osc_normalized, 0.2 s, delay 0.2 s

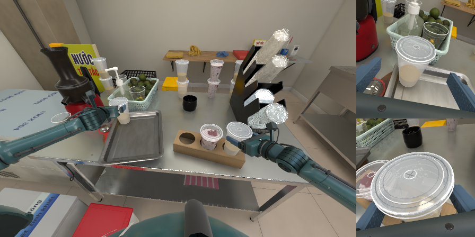R 538 -214 157, 81 44 -39, 48 -88 0, 88. L 608 400 215, 90 24 -37, 25 -97 -1, 110. Base. Head 6 39. Camera 115 9 579, 77 9 -63, 11 -99 0

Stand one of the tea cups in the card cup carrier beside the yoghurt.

[-0.004, 0.000, -0.046, 0.000, 0.000, 0.000, -0.56, 0.000, 0.000, 0.000, 0.000, 0.000, 0.000, -0.99, 0.000, 0.000, 0.000, 0.000, 0.000]
